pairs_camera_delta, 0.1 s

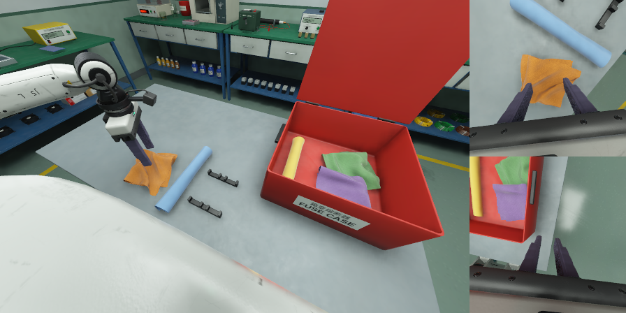R 530 68 230, -12 60 79, 90 41 -17, 28. L -291 -10 525, -1 65 76, 24 74 -63, 69. Base. Head 25 50. Camera 1297, 0 -64 -77

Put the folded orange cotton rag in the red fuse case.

R: position x=+0 y=+0 z=+0 | L: position x=-3 y=+3 z=+3 rotation rx=+0.5 ry=-5.8 rz=-6.9 | base forward=+0 left=+0 turn_left=+0.0
